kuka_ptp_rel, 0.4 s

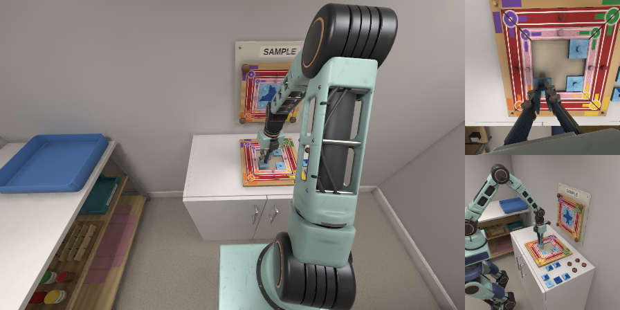R joints 8 37 5 110 -4 33 -15, 490 -31 863, -1 1 -100, 25 -97 -1, 11. Torso joints 378. Base. Camera -4 133 1509, 63 -1 -77, -2 -100 0

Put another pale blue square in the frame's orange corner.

PTP_REL {A1 -0.64, A2 1.03, A3 -0.45, A4 0.04, A5 -0.63, A6 -1.11, A7 0.31}
GRIP(0.0)
